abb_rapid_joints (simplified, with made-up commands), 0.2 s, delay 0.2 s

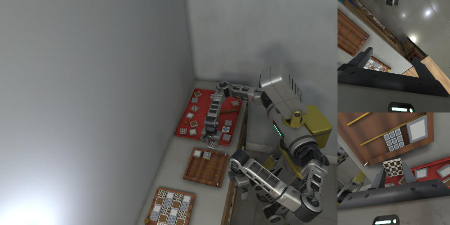R joints 74 52 -79 113 -99 93 10, 404 -205 71, 0 -1 -100, 77 -64 0, 44. L joints 120 50 -92 103 -67 105 -125, 402 221 298, 0 0 -100, 0 100 0, 110. Torso joints 407. Base. Camera 649 830 1466, -2 -71 -71, -97 19 -16
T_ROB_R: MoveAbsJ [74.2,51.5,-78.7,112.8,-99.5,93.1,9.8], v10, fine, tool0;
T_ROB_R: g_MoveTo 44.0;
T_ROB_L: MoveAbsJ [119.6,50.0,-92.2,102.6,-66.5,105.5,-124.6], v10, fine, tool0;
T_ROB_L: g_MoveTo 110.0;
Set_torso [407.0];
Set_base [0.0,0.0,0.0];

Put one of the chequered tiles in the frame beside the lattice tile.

T_ROB_R: MoveAbsJ [73.9,40.3,-80.3,110.1,-101.8,93.4,10.0], v300, fine, tool0;
T_ROB_R: g_MoveTo 35.1;
Set_base [-0.3,0.0,0.0];
